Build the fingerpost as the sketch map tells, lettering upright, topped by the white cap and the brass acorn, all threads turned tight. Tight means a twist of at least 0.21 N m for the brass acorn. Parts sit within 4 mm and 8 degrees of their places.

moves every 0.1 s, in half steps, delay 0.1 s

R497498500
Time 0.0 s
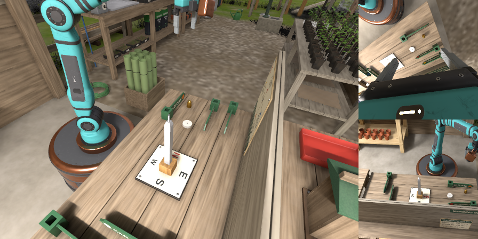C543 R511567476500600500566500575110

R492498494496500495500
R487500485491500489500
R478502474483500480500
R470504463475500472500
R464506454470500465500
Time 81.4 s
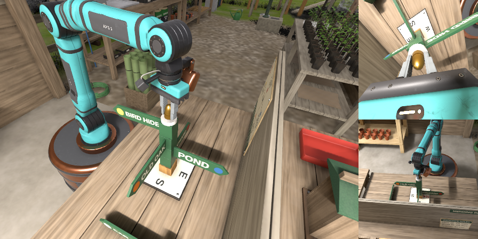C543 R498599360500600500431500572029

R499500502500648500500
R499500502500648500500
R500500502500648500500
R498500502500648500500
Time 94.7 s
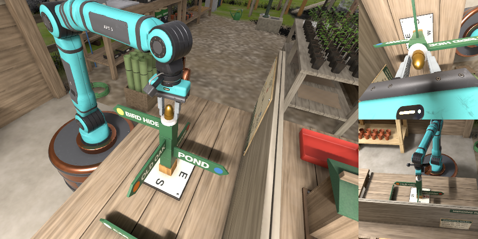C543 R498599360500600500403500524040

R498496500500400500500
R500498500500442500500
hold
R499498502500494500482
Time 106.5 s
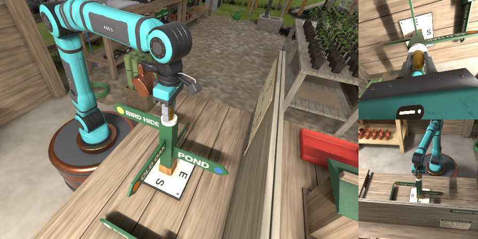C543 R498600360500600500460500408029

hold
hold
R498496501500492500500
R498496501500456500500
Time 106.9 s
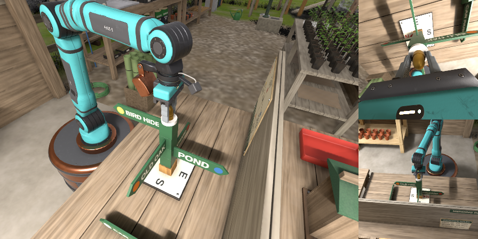C543 R498600360500600500461500408040

R498496501500414500500
R498498501500378500500
R499498502500362500500
R500498502500358500500
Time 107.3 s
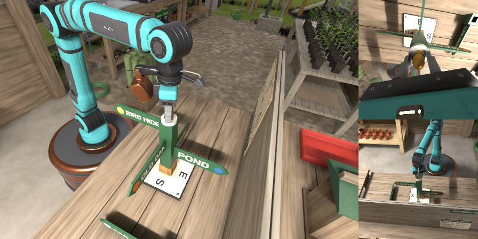C543 R498600360500600500504500400040

R500498502500358500500
R499498502500358500500
R497498501500356500500
R497496500500356500500
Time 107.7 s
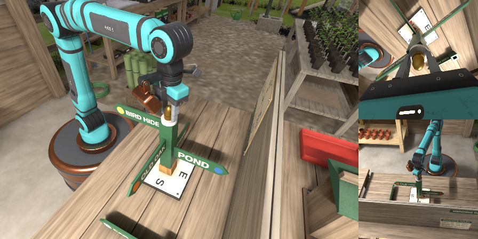C543 R498600360499600500573501432040

R498496501499356498500
R498496501499356498500
R499498502499356498500
R498498500500356500500
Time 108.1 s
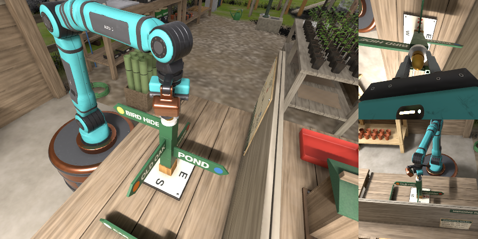C543 R498600360500600500600500504040

R498498500500358500500
R497498501500358500500
R499498502500358500500
R499498501500356500500
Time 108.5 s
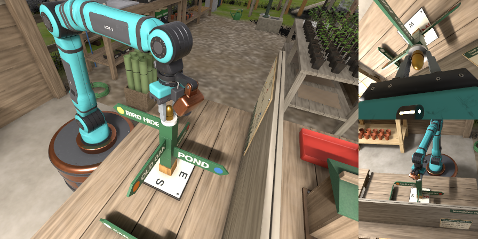C543 R498600360500600499568500573040

R498498501500356500500
R498498501500356500500
R498496501500358500500
R498496502500358500500
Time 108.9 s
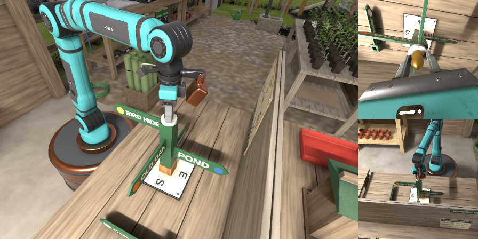C543 R498600360500600499496501600040

R498496502502356500500
R497498501502356501500
R497498501502364501500
R499498501500400500500
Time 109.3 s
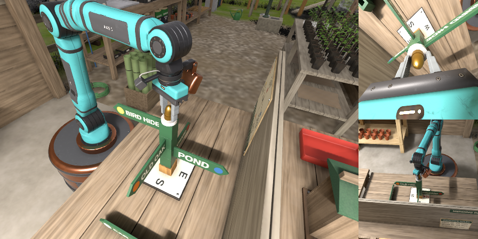C543 R498600360500600500427500568040

hold
hold
R498498501500494500482
hold
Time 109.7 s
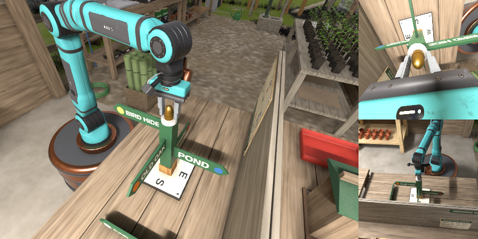C543 R498600360500600500408500539040

hold
hold
R498498501500508500500
R498498501500544500492
R498498501500586500500
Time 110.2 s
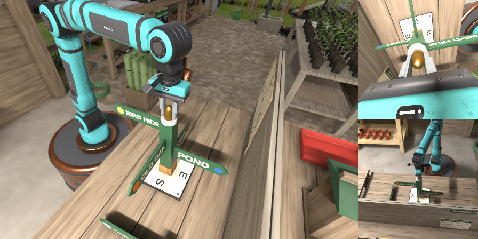C543 R498600360500600500409500541029

R498498501500620500500
R498498501500636500500
R499498501500640500500
R497498500500640500500
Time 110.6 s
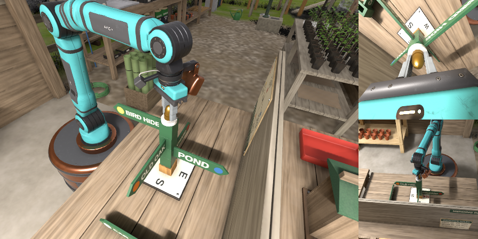C543 R498600360500600500449500586029

R497498501500640500500
R498498501500642500500
R496498502500642500500
R496498503500642500500
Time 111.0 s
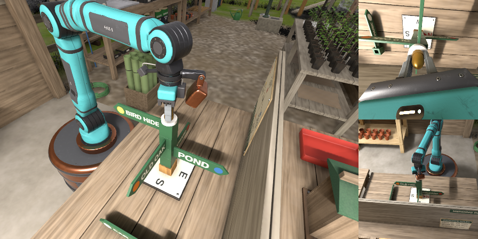C543 R498600360500600500523500597029

R497498503500642500500
R498498504500642500500
R497498505500642500500
R498498506500642500500
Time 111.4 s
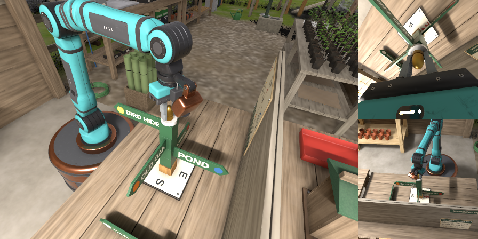C543 R498600360500600500585500553029

R497498505500642500500
R498498506500642500500
R500498506500642500500
R501498506500642500500
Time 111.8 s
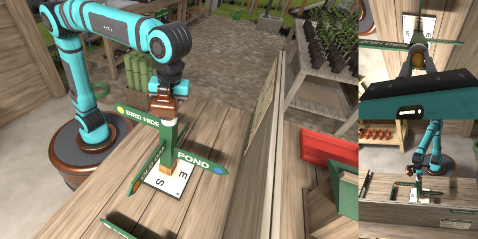C543 R498600360500600499598500479029

R500498506502644499500
R500498504502638499500
R500498503502602499500
R496498502500560500500
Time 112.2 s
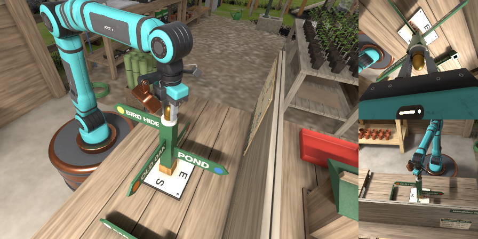C543 R498600360500600500557500418032

hold
R496498503
hold
hold
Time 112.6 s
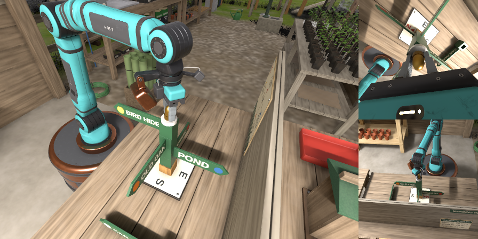C543 R498600360500600500542500409031

R497498503500498500514
hold
hold
hold
R499482502500500500525
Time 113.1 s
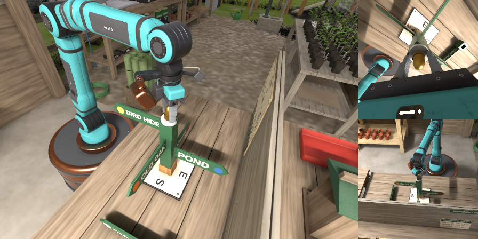C543 R498600360500600500542500409045

R496454505
R487420509500500500514
R475394519
R466388526
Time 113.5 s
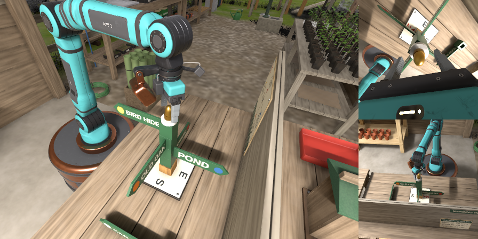C543 R498595361500600500542500409080

R459396532
R462420529
R472446522
R482468514
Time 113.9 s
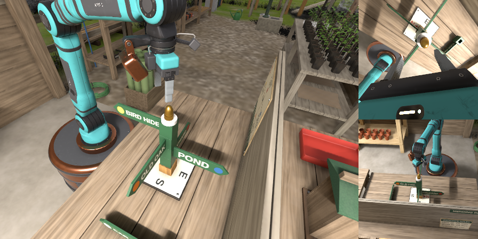C543 R492579365500600500542500409080

hold
hold
hold
hold
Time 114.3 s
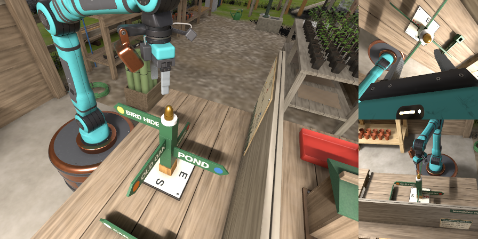C543 R490575366500600500542500409080

hold
hold
hold
hold
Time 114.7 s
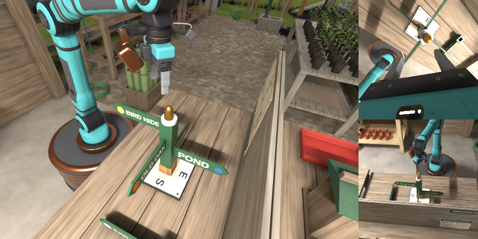C543 R490575366500600500542500409080

hold
hold
hold
hold
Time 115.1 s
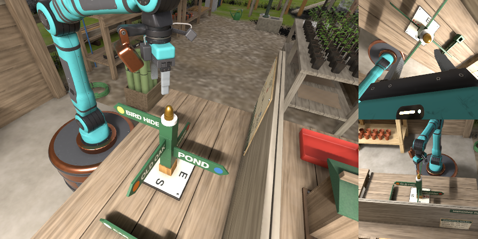C543 R490575366500600500542500409080

done
